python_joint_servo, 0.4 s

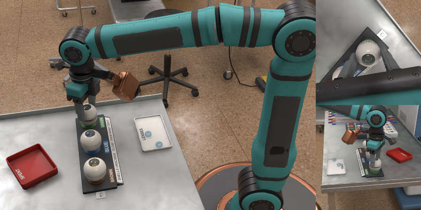R joints 41 -3 106 0 76 -166, 484 -374 925, 0 0 -100, -82 -57 0, 56. Camera 807 457 1655, -45 -64 -63, -82 57 1
arm.servo_j([0.724, -0.045, 1.854, -0.001, 1.328, -2.902])
arm.gripper.move(0.056)

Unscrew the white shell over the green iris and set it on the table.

arm.servo_j([0.714, -0.026, 1.747, -0.001, 1.417, -2.819])
arm.gripper.move(0.046)
